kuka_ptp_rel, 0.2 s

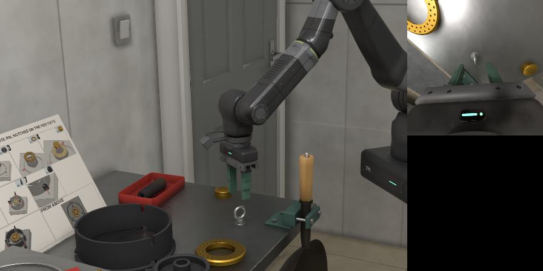R joints -13 52 76 0 52 1, 621 64 89, 0 0 -100, 21 -98 0, 52. Torso joints 491. Base. Camera 1131 1500 688, -27 -92 -28, -96 29 -3

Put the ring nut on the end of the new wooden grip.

PTP_REL {A1 -0.07, A2 2.02, A3 0.39, A4 -0.29, A5 -2.52, A6 0.25}
GRIP(37.7)
